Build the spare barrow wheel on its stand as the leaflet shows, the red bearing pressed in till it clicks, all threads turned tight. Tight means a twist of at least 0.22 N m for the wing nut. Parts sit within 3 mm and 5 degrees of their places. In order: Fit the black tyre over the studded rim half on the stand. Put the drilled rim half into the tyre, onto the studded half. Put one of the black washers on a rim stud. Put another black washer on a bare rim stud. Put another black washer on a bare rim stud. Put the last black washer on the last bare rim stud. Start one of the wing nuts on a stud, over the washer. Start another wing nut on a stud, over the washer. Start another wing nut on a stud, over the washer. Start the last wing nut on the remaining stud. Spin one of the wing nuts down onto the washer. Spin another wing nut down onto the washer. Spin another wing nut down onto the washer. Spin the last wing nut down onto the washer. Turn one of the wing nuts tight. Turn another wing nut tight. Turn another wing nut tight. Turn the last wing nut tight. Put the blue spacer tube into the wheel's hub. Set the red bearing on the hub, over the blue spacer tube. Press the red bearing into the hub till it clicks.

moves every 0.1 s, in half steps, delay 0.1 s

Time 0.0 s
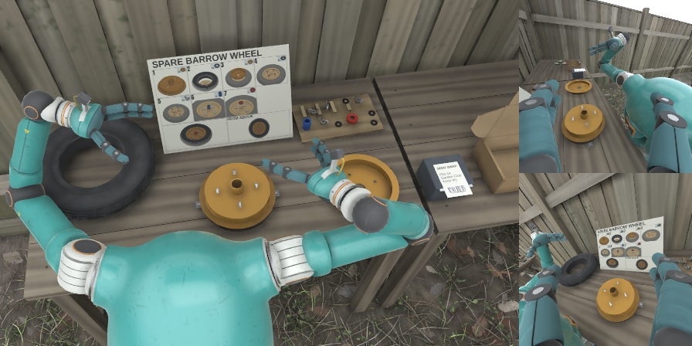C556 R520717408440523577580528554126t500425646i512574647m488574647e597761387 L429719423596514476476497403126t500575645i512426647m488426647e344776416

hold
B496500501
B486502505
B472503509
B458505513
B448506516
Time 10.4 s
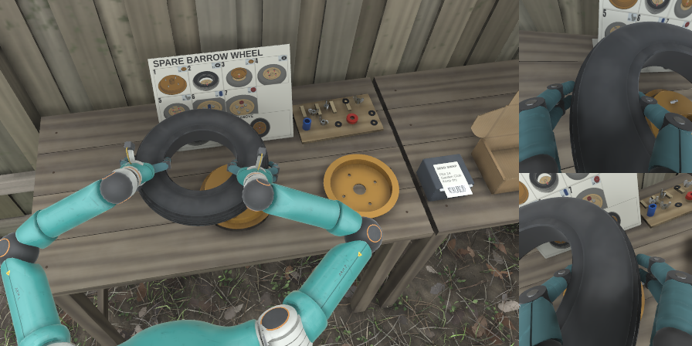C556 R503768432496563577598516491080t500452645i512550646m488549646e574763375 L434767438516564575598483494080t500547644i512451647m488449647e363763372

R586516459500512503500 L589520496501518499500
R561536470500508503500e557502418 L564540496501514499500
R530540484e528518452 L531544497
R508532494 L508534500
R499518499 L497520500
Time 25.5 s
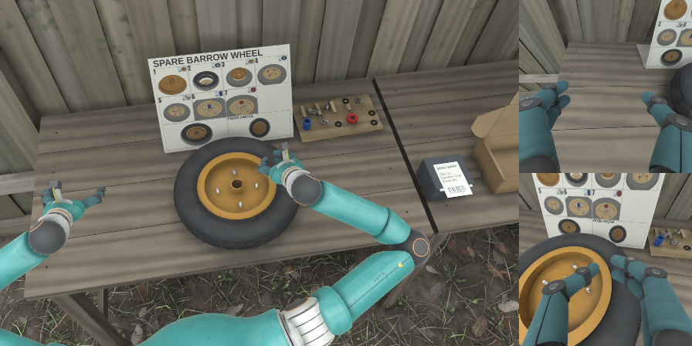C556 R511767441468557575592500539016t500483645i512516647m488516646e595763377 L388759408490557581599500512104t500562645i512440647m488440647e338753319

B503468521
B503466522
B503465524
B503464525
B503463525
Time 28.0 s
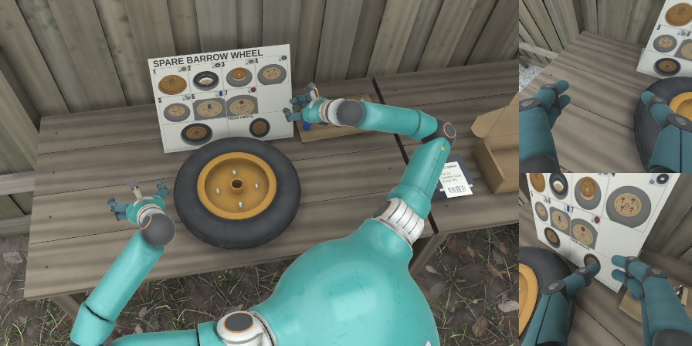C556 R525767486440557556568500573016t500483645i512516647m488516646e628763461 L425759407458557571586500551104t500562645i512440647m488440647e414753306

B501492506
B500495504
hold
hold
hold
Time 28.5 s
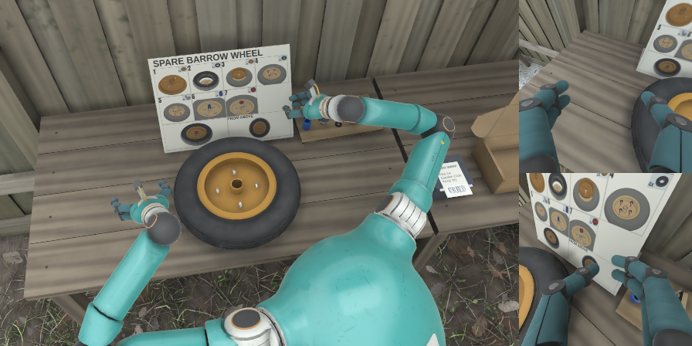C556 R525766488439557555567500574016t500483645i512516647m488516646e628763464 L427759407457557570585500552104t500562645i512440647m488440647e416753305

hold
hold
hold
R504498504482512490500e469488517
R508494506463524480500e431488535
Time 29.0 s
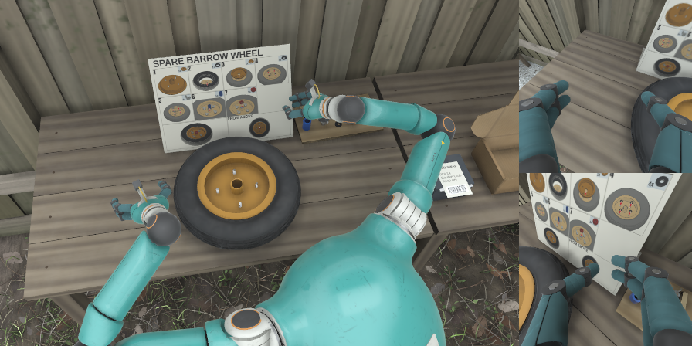C556 R525767488443562554570501572016t500483645i512516647m488516646e626762465 L427759407457557570585500552104t500562645i512440647m488440647e416753305

R513492507455528475500e426470534
R518496507453532473500e439452524
R530498510455534472500e458440514
R538500513453534473500e473444504 Le499500501
R554504517456534476500e493448496
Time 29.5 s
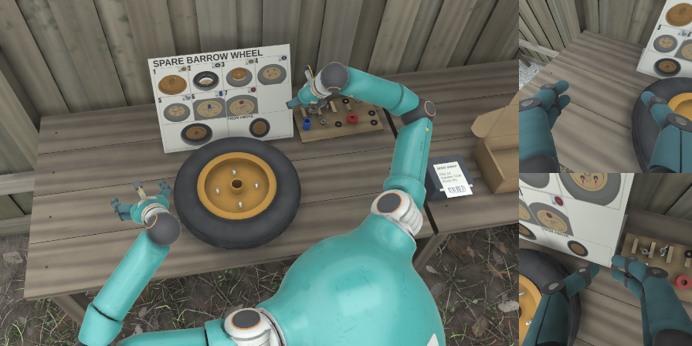C556 R533766491476591533589507545016t500483645i512516647m488516646e611750471 L427759407457557570585500552104t500562645i512440647m488440647e416753306

R569512521456534476500e511452489
R588520525460532477500e528462483
R603526527467528482500e545478477
R612530527476522487500
R615532527482514490500
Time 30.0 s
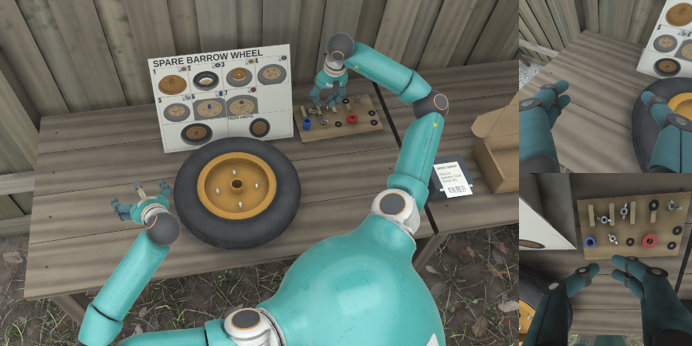C556 R558772497500600503598500518016t500483645i512516647m488516646e621742465 L427759407457557570585500552104t500562645i512440647m488440647e416753305

R616534525489508494500
R617536524494504497500
R617536524500500500500
R616534523503498503500
R599542520506496503500
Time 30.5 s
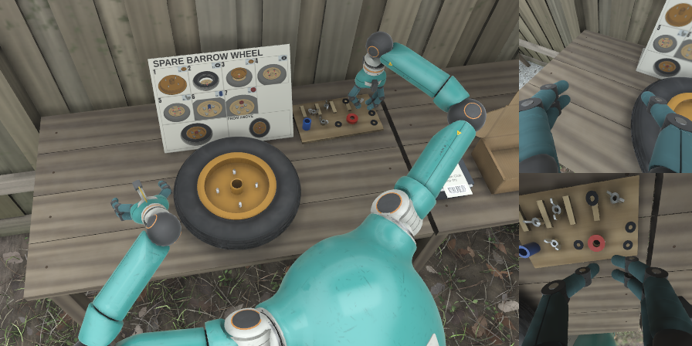C556 R590782503501600498599499514016t500483645i512516647m488516646e639733450 L427759407457557570585500552104t500562645i512440647m488440647e416753305

R575556516
R545556508503498500500
R518544504
R503530500
R499516501
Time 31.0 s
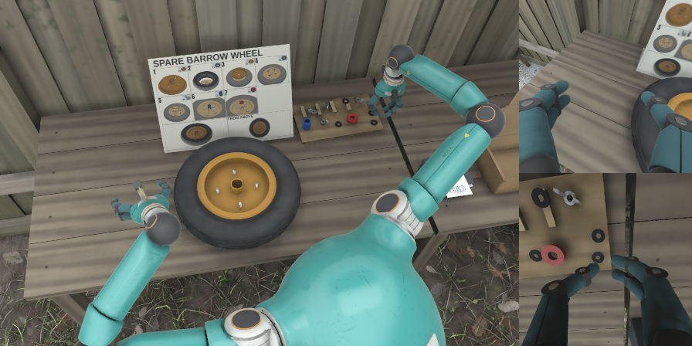C556 R601794505500600500599500516016t500483645i512516647m488516646e643729444 L427759407457557570585500552104t500562645i512440647m488440647e416753305

R500508500
hold
hold
R497502500
R489516497
R480532494
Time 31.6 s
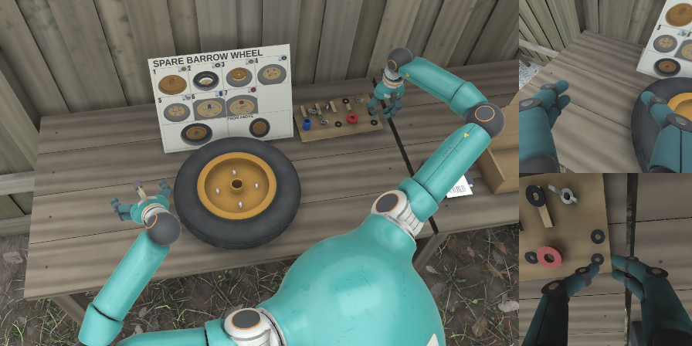C556 R600796505500600500599500516016t500483645i512516647m488516646e642729444 L427759407457557570585500552104t500562645i512440647m488440647e416753305

R482538496
R490532499
R496518499
hold
hold
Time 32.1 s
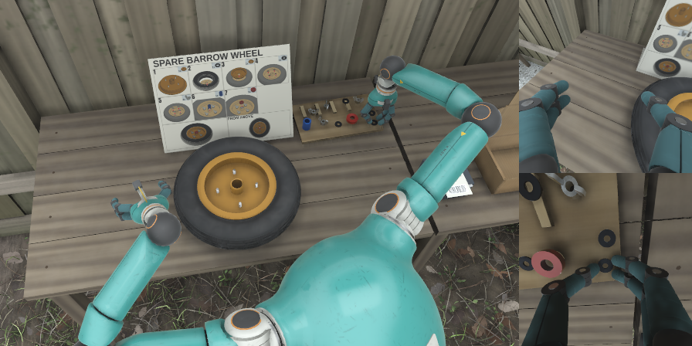C556 R597803504500600500599500516016t500483645i512517647m488516646e642731446 L427759406457557570585500552104t500562645i512440647m488440647e416753305

hold
Rt500504500i500495500m500496500
hold
hold
Rt500504500i500495500m500496500
Rt500504500i500495500m500496500
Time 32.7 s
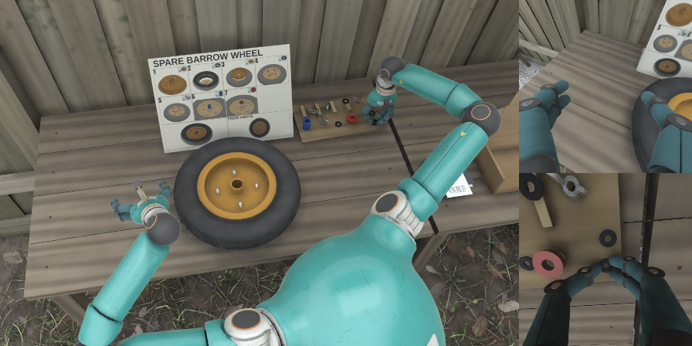C556 R597803504500600500599500516009t500486645i512512646m488513646e642731446 L426759406457557570585500552104t500562645i512440647m488440647e416753305

Rt500504500i500495500m500496500
Rt500504500i500495500m500496500
Rt500504500i500495500m500495500
Rt500503499i500497499m500498499
Rt500507496i500494497m500495497
Rt500510495i500492496m500492496
hold
R500498500m500492497
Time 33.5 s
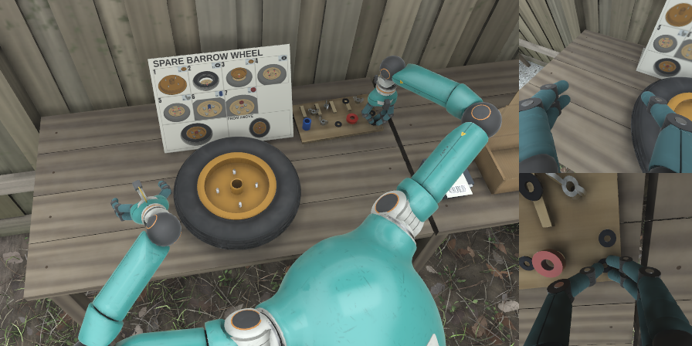C556 R597803504500600500599500516004t500489645i512509647m488510646e642731446 L427759406457557570585500552104t500562645i512440647m488440647e416753305

R500480500
R499460499
R494448494500498500500
R472450483500490500500
R441456466500478500500
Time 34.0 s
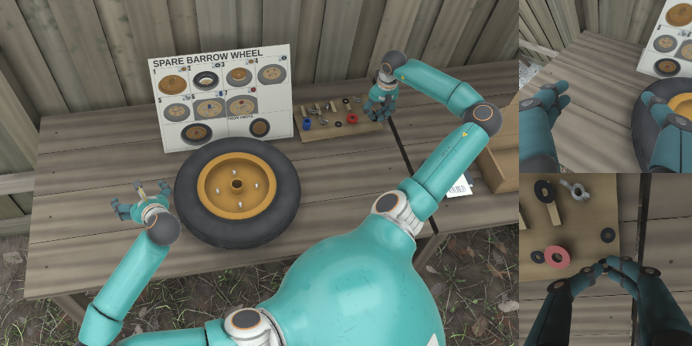C556 R596794504500600500598500517004t500489645i512509647m488510647e642730445 L427759407457557570585500552104t500562645i512440647m488440647e416753305

R414466451500468500500
R398472441499464501500
R392478438497464500500
R392480438499462499500
R392480438499462501500e442544561
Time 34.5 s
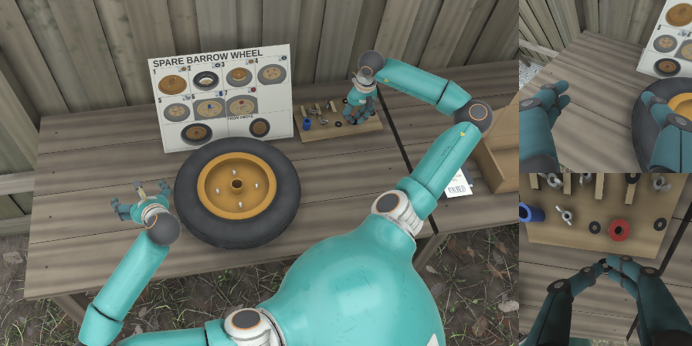C556 R571786489501600500589499546004t500489645i512509647m488510647e635737455 L427759407457557570585500552104t500562645i512440647m488440647e416753306

R392478438499462501500e428538561
R391478436500462500500
R391480436500462500500
R392482438499462501500e395510542
R392486438499462501500e397480527
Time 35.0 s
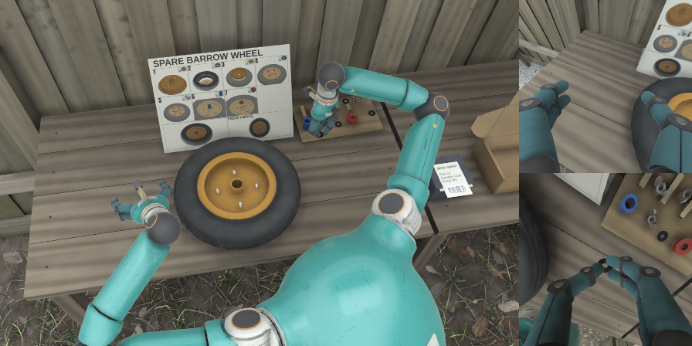C556 R542780472500600501566499575004t500489645i512509647m488510647e609745470 L427759407457557570585500552104t500562645i512440647m488440647e416753306

R392488435499462501500e393470517
R391494436499462501500e390468509
R391498436500462500500e387478503
R391500436500460500500e388476493
R391502436499460501500e388482485
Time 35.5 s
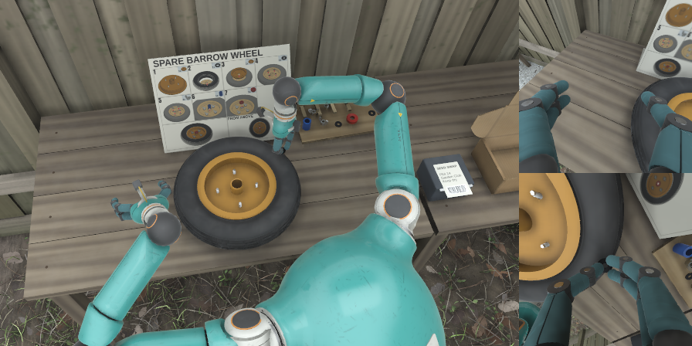C556 R512778454501600500535500594004t500489645i512509647m488510647e579738472 L427758407457557570585500552104t500562645i512440647m488440647e416753305

R392502438500462503500e385490476
R394502436500462503500
R394502436500462500500
R397502439500464500500
R409502446500468503500
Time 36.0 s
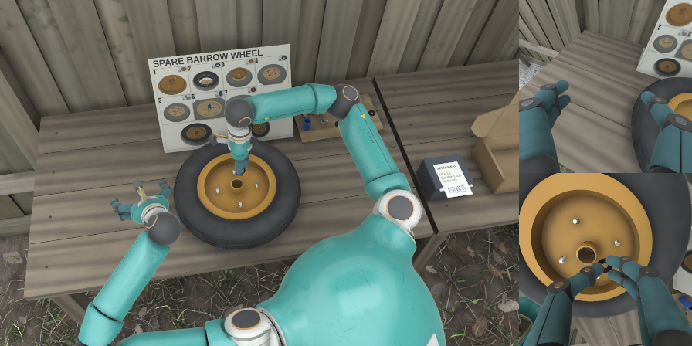C556 R483778437501600500499500600004t500489645i512509647m488510647e547737462 L427759407457557570585500552104t500562645i512440647m488440647e416753306

R431504459500476503500
R458508475501484501500
R479512487500492500500
R492510497
R499506501
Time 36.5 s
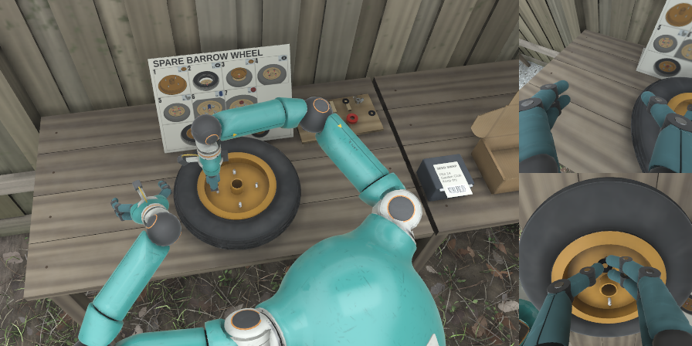C556 R470780428501600500482500598004t500489645i512509647m488510647e537738455 L427759407457557570585500552104t500562645i512440647m488440647e416753306

R501504501500500503500
hold
hold
hold
R507512504
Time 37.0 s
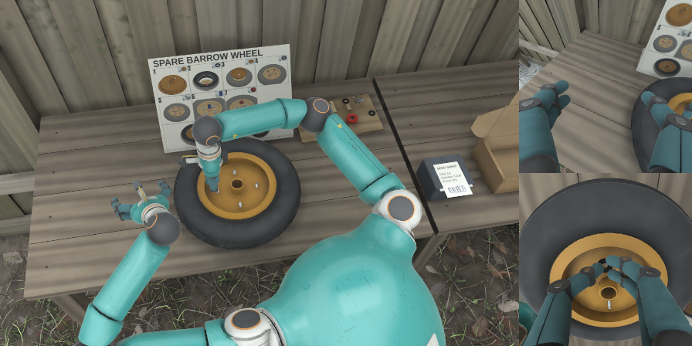C556 R470781429500600500482500598004t500489645i512509647m488510647e538738456 L427759407457557570585500552104t500562645i512440647m488440647e416753305

R513526507
R511526506
R506520503
R501516501
R499514501
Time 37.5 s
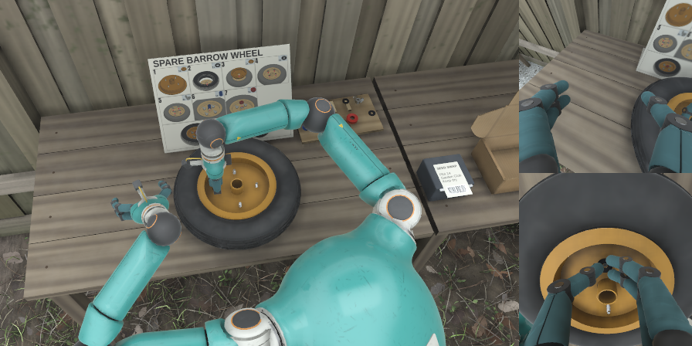C556 R472786430500600500482500598004t500489645i512509647m488510647e540742458 L427759407457557570585500552104t500562645i512440647m488440647e416753305

hold
hold
R500500500
hold
Rm500493497
R500502500t500506497i500498498m500496498
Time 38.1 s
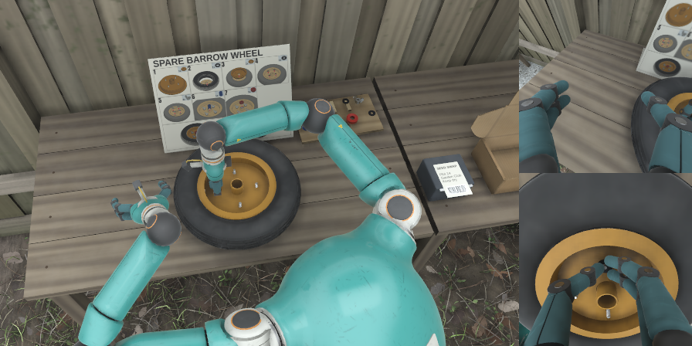C556 R472788430499600500482500598001t500490645i512507646m488509646e540742458 L427759407457557570585500552104t500562645i512440647m488440647e416753305

R500504500t500494501i500506501m500504500
R500506500t500488503i500512502m500509502
R500502500t500487503m500510502
R500482500t500488503
R504456501500502500500t500495501
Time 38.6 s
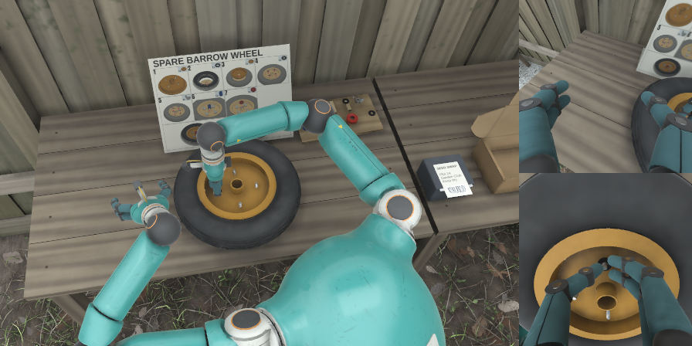C556 R472788430500600500482500598013t500484645i512514647m488515647e540742458 L427759407457557570585500552104t500562645i512440647m488440647e416753305

R524448516500512500500t500499500m500501500
R550454533500524500500e552456521
R579474554500540500500t500502500e588456537
R602488568499552499500t500501500e610474545
R612498575499556499500
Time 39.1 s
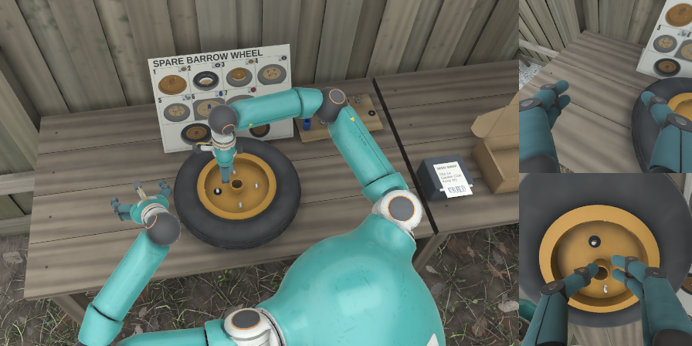C556 R485778439499600500506500600017t500482646i512516647m488516647e557733465 L427759407457557570585500552104t500562645i512440647m488440647e416753305

R612498575500556500500
R610498573499556499500
R610498573499556499500
R612500575500556497500e620500501
R612502575500556497500e617496490
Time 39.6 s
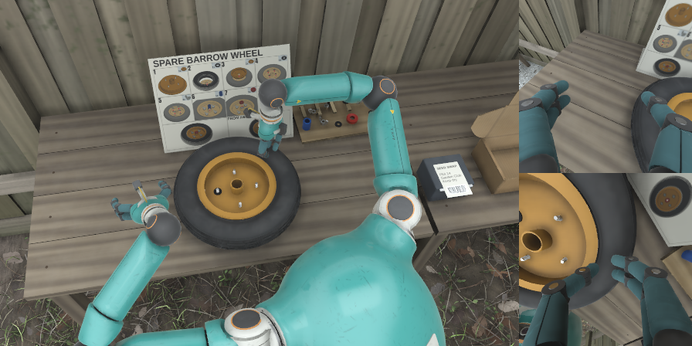C556 R515777459499600500556501583017t500482646i512516647m488516647e591734471 L427759407457557570585500552104t500562645i512440647m488440647e416753305

R612506575500556500500
R612510575500556500500
R612516575500556497500
R610520573500556497500
R609522572501556499500
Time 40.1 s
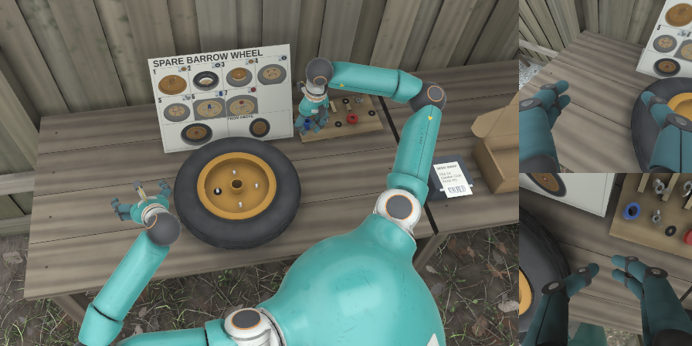C556 R545780480500600500590500543017t500482646i512516647m488516647e620735464 L427759407457557570585500552104t500562645i512440647m488440647e416753305

R610524573501554499500
R609524575500554500500
R608524573500556500500
R609524572501556499500
R609524572501554499500
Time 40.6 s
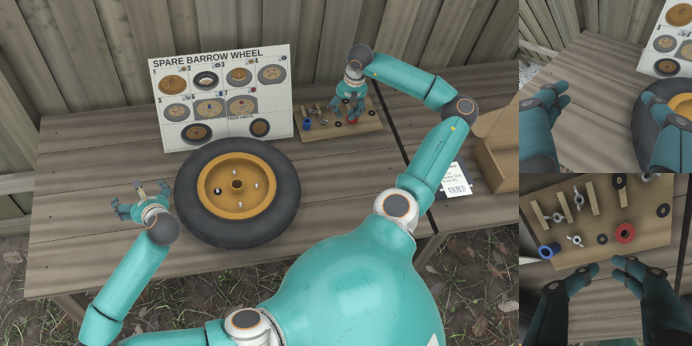C556 R575786500500600499600500491017t500482646i512516647m488516647e635736455 L427759407457557570585500552104t500562645i512440647m488440647e416753305

R600526566501550499500
R588530557501544499500
R555532535501528499500
R524532516500512500500
R506524506
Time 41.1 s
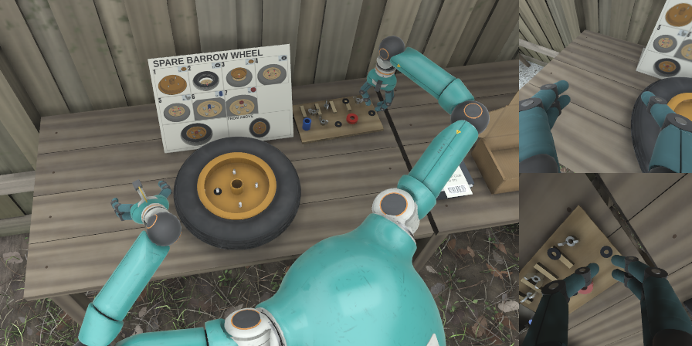C556 R596794514500600499590500456017t500482646i512516647m488516647e638737452 L427759407457557570585500552104t500562645i512440647m488440647e416753305

R501514501
R500506500
hold
hold
R499516501
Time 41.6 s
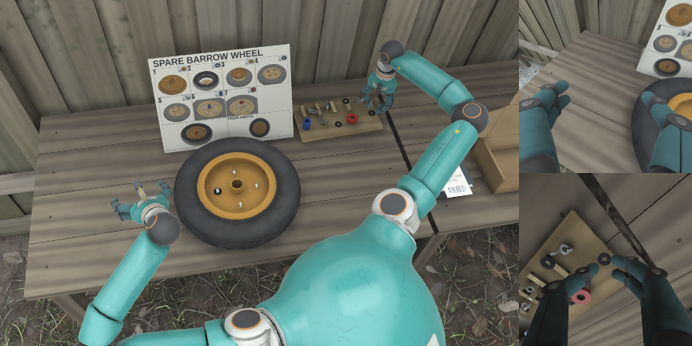C556 R597797514500600499589500455017t500482646i512516647m488516647e638737452 L427759407457557570585500552104t500562645i512440647m488440647e416753305

R497530503
R497532503
R499526501
R500514500
hold
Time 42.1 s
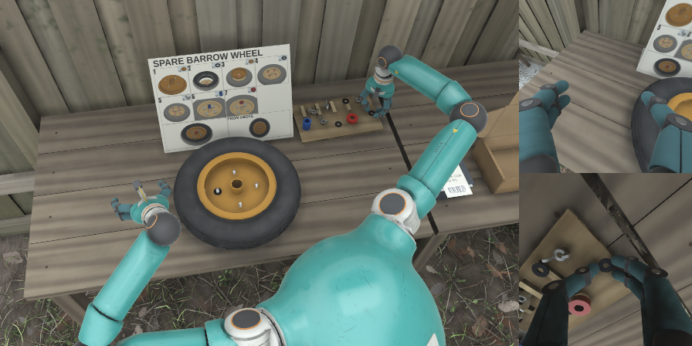C556 R596802515500600500589500455017t500482646i512516647m488516647e638737453 L427759406457557570585500552104t500562645i512440647m488440647e416753305

R500510500500500500500
hold
hold
Rt500505500i500496500m500496500
Ri500495500m500495500
hold
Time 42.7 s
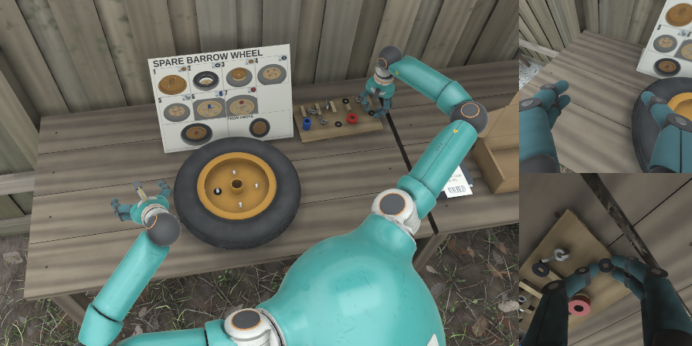C556 R596802515500600500589501455015t500483646i512515647m488515647e638737453 L427759406457557570585500552104t500562645i512440647m488440647e416753305

Rt500506500i500495500m500495500
Rt500506500i500495500m500495500
Ri500495500
Rt500506499i500495500m500495500
Rt500506500i500495500m500495500
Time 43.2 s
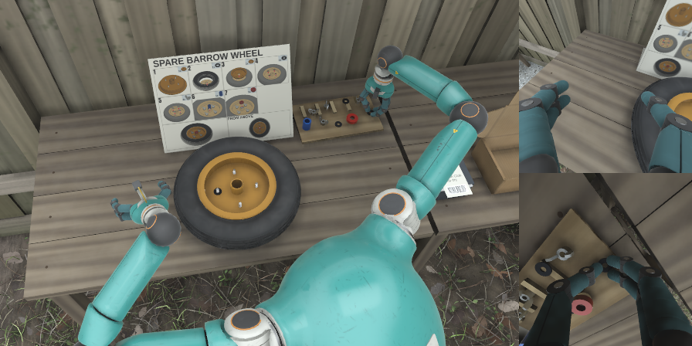C556 R596802515499600501589501455003t500489646i512509647m488509647e638737453 L426759406457557570585500552104t500562645i512440647m488440647e416753305

Rt500504498i500498499m500498499
Rt500508496i500495497m500496497
Rt500512494i500492496m500493496
Ri500492496m500492496
R504508499
R504492499
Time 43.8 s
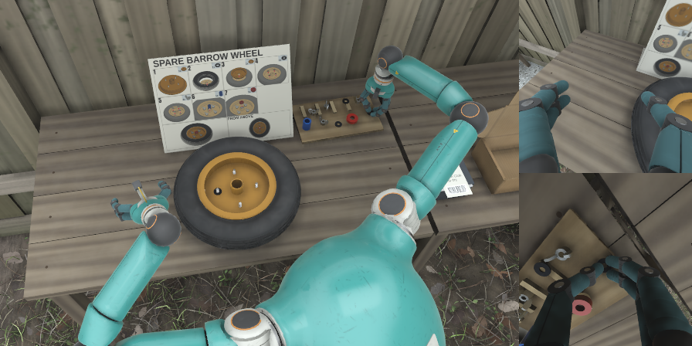C556 R596802515499600501589501455002t500489646i512508647m488509646e638737453 L426759406457557570585500552104t500562645i512440647m488440647e416753305

R503472497
R496452496
R484444487500498500500
R458450463500492500500
R429460438499488499500
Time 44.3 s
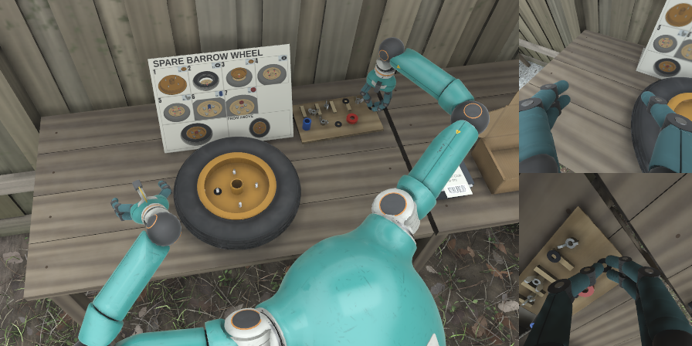C556 R592791511500600500591500458002t500489646i512508647m488509646e638736452 L427759407457557570585500552104t500562645i512440647m488440647e416753305

R411468422499486499500
R402474417500484500500
R400478414499482501500
R400478414499482501500
R402476414497484500500e453496533
